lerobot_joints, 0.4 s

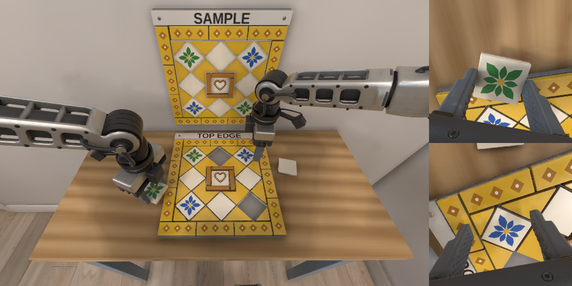R joints 85 31 -104 87 -94 73 -26, 480 -137 62, 0 0 -100, -99 12 0, 67. L joints 89 43 -113 120 -103 70 -35, 349 152 61, 0 1 -100, 91 -40 0, 54. Torso joints 412. Base. Head -1 49. Camera 118 -2 502, 66 -1 -75, -2 -100 0
{"right_j1.pos": 85.0, "right_j2.pos": 30.8, "right_j3.pos": -104.5, "right_j4.pos": 87.0, "right_j5.pos": -93.6, "right_j6.pos": 72.6, "right_j7.pos": -25.7, "right_grip.pos": 61, "left_j1.pos": 89.3, "left_j2.pos": 42.8, "left_j3.pos": -113.5, "left_j4.pos": 119.7, "left_j5.pos": -102.9, "left_j6.pos": 70.0, "left_j7.pos": -34.5, "left_grip.pos": 49, "t1.pos": 411.9, "forward.pos": 0.0, "left.pos": 0.0, "turn_left.pos": 0.0, "pan.pos": -1.3, "tilt.pos": 48.9}

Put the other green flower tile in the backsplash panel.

{"right_j1.pos": 86.6, "right_j2.pos": 39.7, "right_j3.pos": -106.7, "right_j4.pos": 93.8, "right_j5.pos": -94.0, "right_j6.pos": 71.1, "right_j7.pos": -24.0, "right_grip.pos": 61, "left_j1.pos": 87.3, "left_j2.pos": 19.7, "left_j3.pos": -109.9, "left_j4.pos": 111.9, "left_j5.pos": -100.4, "left_j6.pos": 71.6, "left_j7.pos": -29.9, "left_grip.pos": 40, "t1.pos": 410.1, "forward.pos": -0.1, "left.pos": 0.0, "turn_left.pos": 0.0, "pan.pos": -1.3, "tilt.pos": 48.8}
